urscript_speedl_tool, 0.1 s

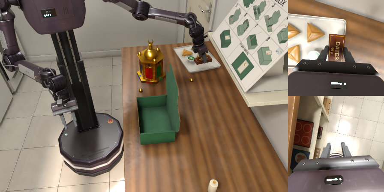R -374 854 753, 15 92 -37, -93 0 -36, 35. L 341 868 1291, 32 95 7, 25 -1 -97, 49. Base. Camera 1796, -2 67 74, 100 4 0

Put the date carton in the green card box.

speedl(in_tool([0.000, 0.000, 0.000, 0.00, 0.00, 0.00]), a=5) # right
rq_move(174) # right
speedl(in_tool([-0.063, 0.141, -0.182, -0.22, 0.48, 0.09]), a=5) # left
rq_move(146) # left
set_base([0.000, 0.000, 0.00])
